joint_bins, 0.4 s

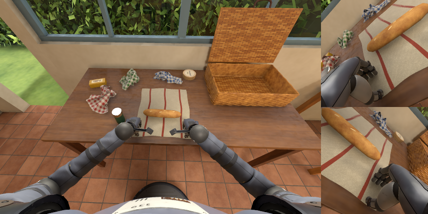R joints 8 29 -40 115 -1 -76 50, 450 -144 16, 1 0 -100, 100 -3 1, 40, tips 15 19 124, 21 74 125, 4 74 125, -12 75 122, -27 77 109. L joints 12 30 -44 113 2 -74 50, 460 130 17, 1 0 -100, -100 3 -1, 40, tips 15 -20 124, 21 -74 126, 4 -74 125, -12 -75 122, -28 -77 109. Torso joints 760. Base. Head 0 52. Camera 125 0 664, 62 0 -79, 0 -100 0

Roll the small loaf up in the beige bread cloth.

128 128 128 126 127 130 128 107 128 128 128 128 128 128 128 128 128 128 128 128 128 128 128 130 130 124 125 128 131 131 106 128 128 128 128 128 128 128 128 128 128 128 128 128 128 128 128 128 128 128 128 128
